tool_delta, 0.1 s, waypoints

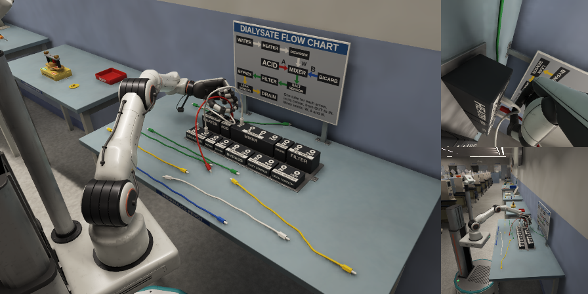R 20 720 1281, 61 24 -75, 77 2 64, 0, tips 25 57 155, 27 74 157, 9 64 89, -14 61 79, -31 59 72. Base. Camera 836, -3 57 82, 100 5 0

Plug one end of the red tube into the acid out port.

R512498504501499499501t503519490i504482489m500500500r500500500l501499501 B500500500
